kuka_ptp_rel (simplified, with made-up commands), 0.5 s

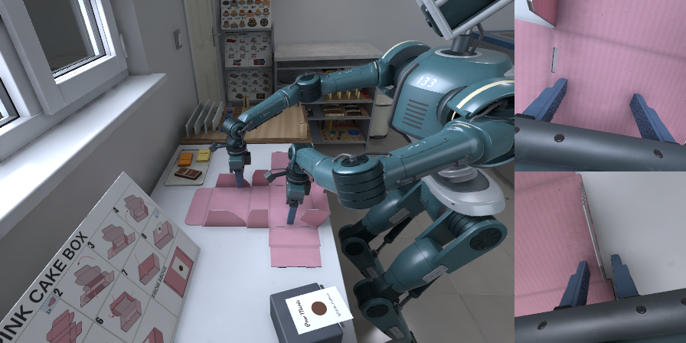R joints 81 7 -101 40 -87 76 -145, 602 -106 29, -2 -1 -100, -3 -100 1, 30. L joints 81 22 -106 99 -110 71 -101, 437 46 16, 14 -1 -99, -6 -100 0, 85. Torso joints 343. Base. Camera 512 782 641, 3 -84 -54, -100 -1 -4

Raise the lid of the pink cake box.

R: PTP_REL {A1 -2.32, A2 -2.36, A3 -0.02, A4 -5.29, A5 0.01, A6 -1.25, A7 -2.77}
L: PTP_REL {A1 -0.06, A2 -0.08, A3 0.02, A4 -0.33, A5 0.16, A6 -0.07, A7 -0.28}
